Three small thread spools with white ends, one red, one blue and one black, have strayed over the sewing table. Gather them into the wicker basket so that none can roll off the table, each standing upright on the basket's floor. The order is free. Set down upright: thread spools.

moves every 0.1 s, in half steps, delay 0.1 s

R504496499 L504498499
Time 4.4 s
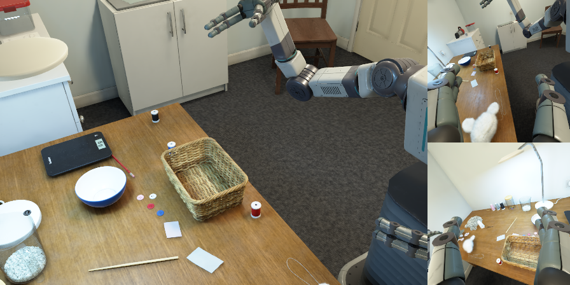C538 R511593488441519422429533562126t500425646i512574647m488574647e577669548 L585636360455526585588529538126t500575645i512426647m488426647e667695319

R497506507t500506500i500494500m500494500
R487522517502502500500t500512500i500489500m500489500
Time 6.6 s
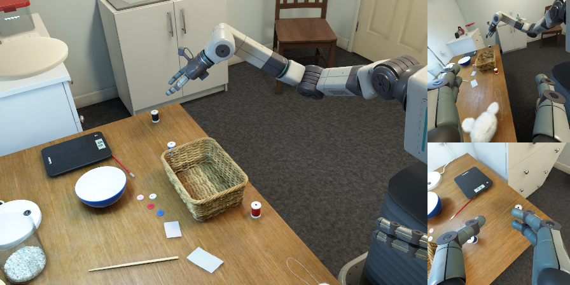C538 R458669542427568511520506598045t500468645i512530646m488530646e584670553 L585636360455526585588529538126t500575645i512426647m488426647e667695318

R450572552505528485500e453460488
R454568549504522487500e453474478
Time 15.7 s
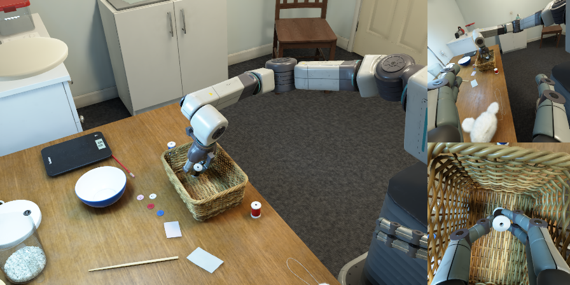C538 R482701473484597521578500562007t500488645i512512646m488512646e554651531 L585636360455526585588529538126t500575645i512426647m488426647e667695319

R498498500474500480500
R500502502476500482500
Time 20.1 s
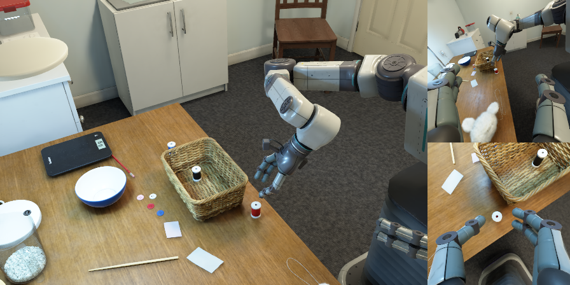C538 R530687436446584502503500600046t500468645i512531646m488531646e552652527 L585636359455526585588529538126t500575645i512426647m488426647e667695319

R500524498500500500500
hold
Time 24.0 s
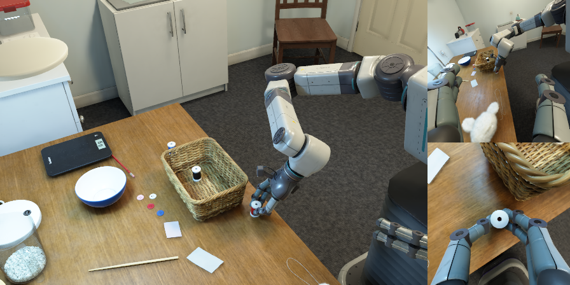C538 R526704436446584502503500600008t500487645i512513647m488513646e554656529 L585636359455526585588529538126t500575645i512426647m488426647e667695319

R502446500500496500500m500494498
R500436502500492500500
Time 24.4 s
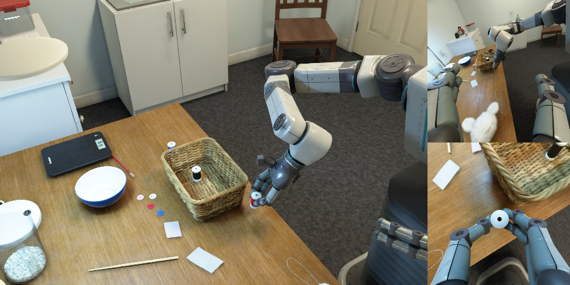C538 R526693436446584499498500600008t500487645i512513647m488512646e554652530 L585636359455526585588529538126t500575645i512426647m488426647e667695319

R502472500
R500488500500498500500
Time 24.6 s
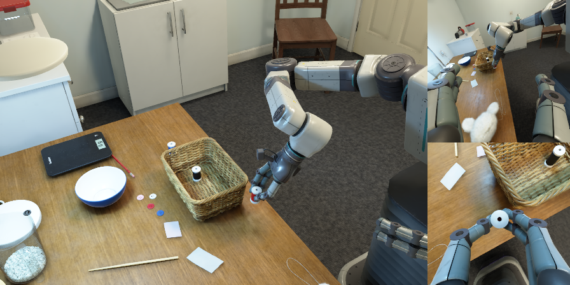C538 R526690436447585497495500600008t500487645i512513647m488512646e554651531 L585636359455526585588529538126t500575645i512426647m488426647e667695319

hold
R502498502
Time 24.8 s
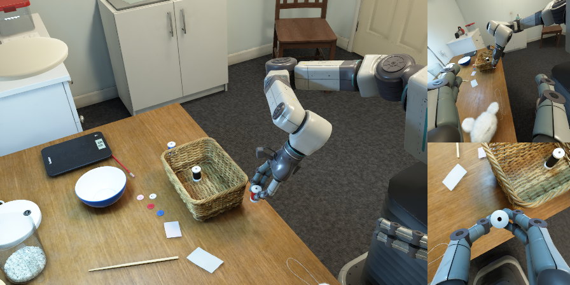C538 R526690436446584497495500600008t500487645i512513647m488512646e554651531 L585636359455526585588529538126t500575645i512426647m488426647e667695319

hold
hold
R497472505500492500500e501482506
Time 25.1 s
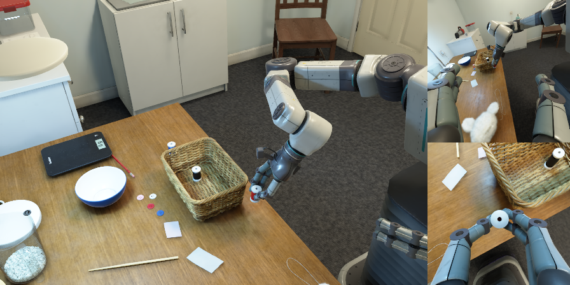C538 R526690436446584497495500600008t500487645i512513647m488512646e554651531 L585636359455526585588529538126t500575645i512426647m488426647e667695319

R487446508500484498500
R474430515499476496500
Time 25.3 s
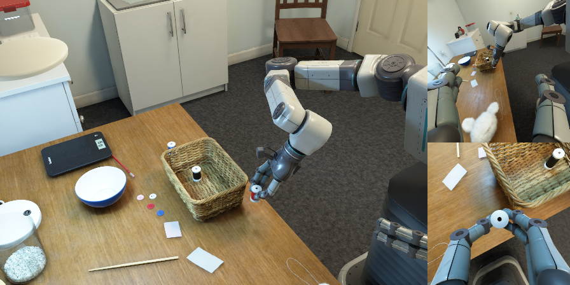C538 R525687436447584496491500600008t500487645i512513647m488512646e555648533 L585636359455526585588529538126t500575645i512426647m488426647e667695319

R462436523501468494500
R448448530501462496500
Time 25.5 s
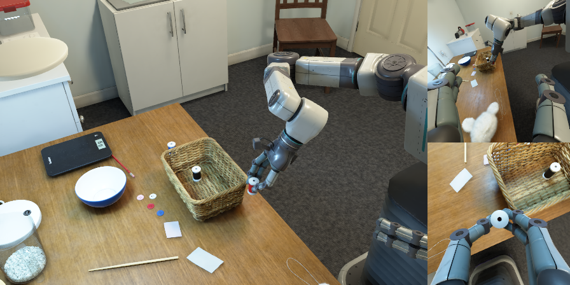C538 R522680437449585490482500598008t500487645i512513647m488512646e557645537 L585636359455526585588529538126t500575645i512426647m488426647e667695319

R437466534501460496500
R431488537501460496500
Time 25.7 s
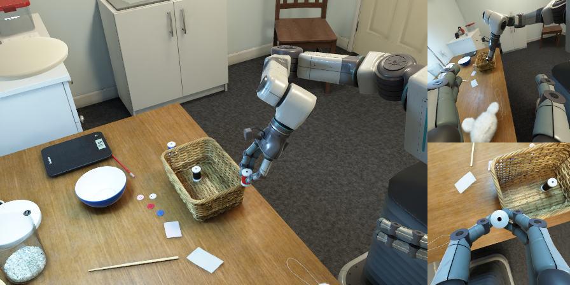C538 R516675441452586484469500595008t500487645i512513647m488512646e560642542 L585636359455526585588529538126t500575645i512426647m488426647e667695319

R430506539503460495500
R437528536503462495500
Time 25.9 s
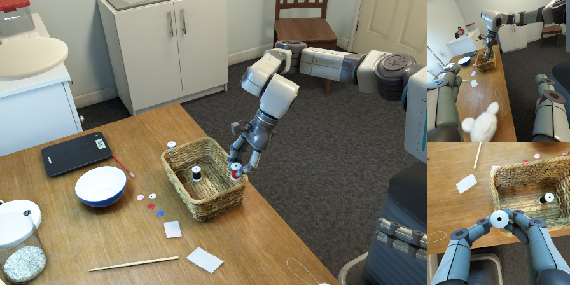C538 R509675444457587478455500590008t500487645i512513647m488512646e563641546 L585636359455526585588529538126t500575645i512426647m488426647e667695319

R443542531503462495500
R454556525504462497500
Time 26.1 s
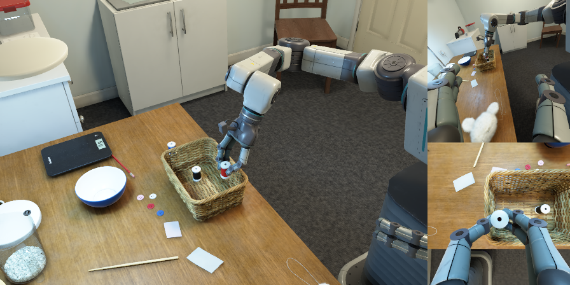C538 R503679448462589474444500583008t500487645i512513647m488512646e565641547 L585636359455526585588529538126t500575645i512426647m488426647e667695319

R463560521502464498500
R474566515502472498500
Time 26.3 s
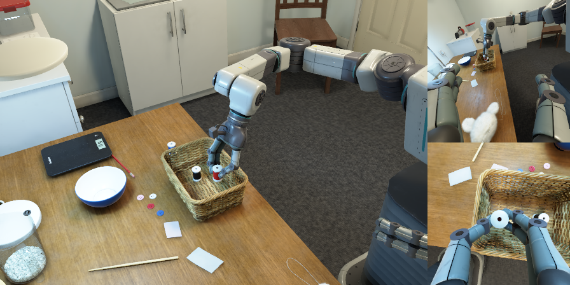C538 R498685450466589470433500575008t500487645i512513647m488512646e566642548 L585636359455526585588529538126t500575645i512426647m488426647e667695319

R483568509502482500500
R491564506
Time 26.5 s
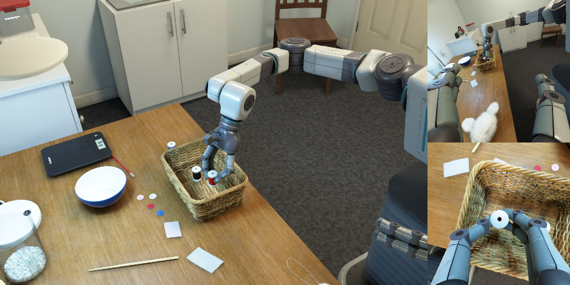C538 R495694452471590468426500567008t500487645i512513647m488512646e566644548 L585636360455526585588529538126t500575645i512426647m488426647e667695319

R495552505
R500536502
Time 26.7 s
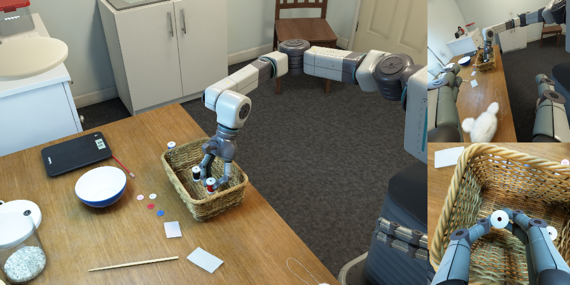C538 R494700452471590468425500567008t500487645i512513647m488512646e566645548 L585636359455526585588529538126t500575645i512426647m488426647e667695319

R502524500
R502512500
